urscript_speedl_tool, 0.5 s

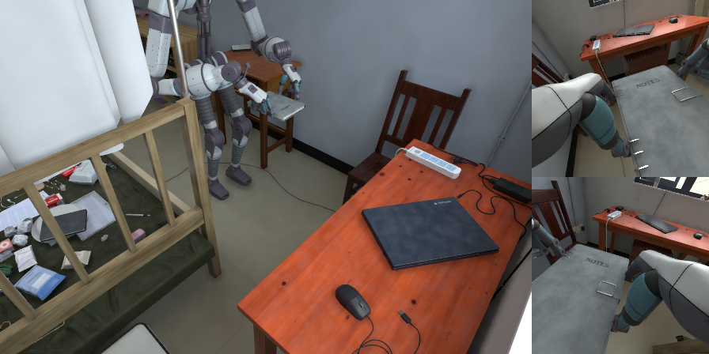R -15 833 1517, 23 94 25, 73 0 -69, 66, tips 13 0 153, 18 119 154, 8 54 83. L 113 834 1662, -21 95 -24, -76 -1 64, 71, tips 12 3 152, 18 -122 153, 8 -54 83. Base. Camera 1323, 0 64 77, 100 1 0

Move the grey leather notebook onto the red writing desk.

speedl(in_tool([-0.020, 0.005, -0.006, -0.02, -0.01, 0.05]), a=5) # right
rq_move(129) # right
set_thumb([0.000, 0.000, 0.000]) # right
set_index([0.000, 0.000, 0.000]) # right
set_middle([0.000, 0.000, 0.000]) # right
speedl(in_tool([-0.021, -0.003, -0.004, 0.01, -0.02, -0.06]), a=5) # left
rq_move(126) # left
set_thumb([0.000, 0.000, 0.000]) # left
set_index([0.000, 0.000, 0.000]) # left
set_middle([0.000, 0.000, 0.000]) # left
set_base([0.050, 0.006, -0.003])
